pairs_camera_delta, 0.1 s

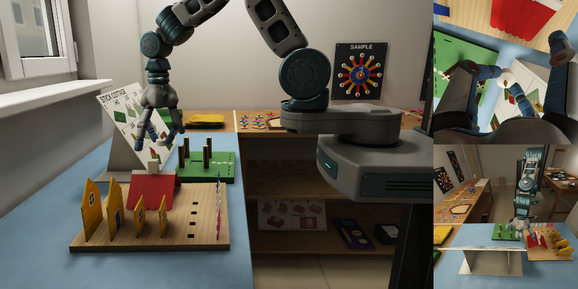R -162 -20 913, 0 96 29, -88 -14 46, 29, tips 0 -23 157, 99 0 155, 0 24 157, -101 0 154. Base. Camera 382, -1 -96 -29

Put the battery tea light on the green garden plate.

position x=+34 y=-15 z=+37 rotation rx=+0.0 ry=-6.7 rz=-2.0 grip=-15 thumb thumb_x=+0 thumb_y=+9 thumb_z=-4 index index_x=-2 index_y=+0 index_z=+1 middle middle_x=+0 middle_y=-14 middle_z=-7 ring ring_x=+2 ring_y=+0 ring_z=+1 | base forward=+0 left=+0 turn_left=+0.0
